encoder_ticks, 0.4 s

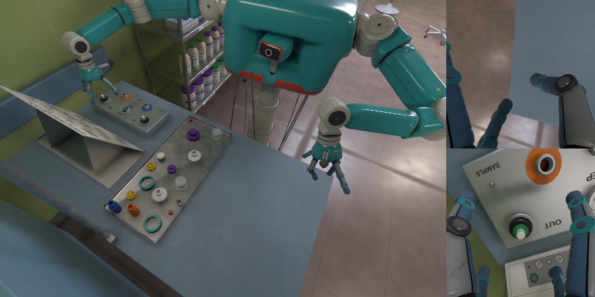R joints 11 82 -18 68 86 -79 -33, 346 -695 945, 1 0 -100, 96 28 1, 126, tips 0 -73 123, 73 0 123, 0 73 123, -73 0 123. L joints 57 56 -62 123 -125 103 24, 419 272 993, 27 28 -92, 66 -75 -4, 36, tips 0 25 124, 96 0 108, 0 -24 123, -96 0 108. Torso joints 538. Base. Camera 857 86 1578, -56 -20 -81, -38 92 3
2174,2982,1839,2823,3031,1148,1677,126,0,-73,123,73,0,123,0,73,123,-73,0,123,2696,2681,1343,3449,628,3224,2324,36,0,25,124,96,0,108,0,-24,123,-96,0,108,538,0,0,2048

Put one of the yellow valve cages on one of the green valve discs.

2168,3022,1862,2857,3056,1117,1679,108,0,-60,123,60,0,123,0,60,123,-60,0,123,2696,2682,1343,3450,628,3224,2324,36,0,25,124,96,0,109,0,-25,123,-96,0,108,538,0,0,2048
